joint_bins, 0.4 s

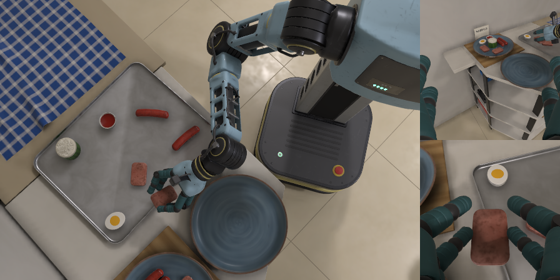R joints -14 35 5 125 -12 -77 149, 464 -455 97, 60 -59 -55, -70 -71 0, 34, tips 19 -25 131, 19 25 131, -19 26 131, -19 -27 131. L joints 12 39 12 131 -86 71 -117, 446 153 337, 46 -85 -25, -88 -47 -5, 112, tips 19 66 131, 19 -66 131, -19 -66 131, -19 66 131. Torso joints 635. Base. Camera 514 -318 1104, -22 -6 -97, -27 96 0

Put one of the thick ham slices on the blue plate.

157 107 73 131 95 104 128 77 128 128 128 128 128 128 128 127 127 128 129 127 128 128 128 128 128 128 128 255 128 128 128 128 128 128 128 128 128 128 128 128 128 128 128 128
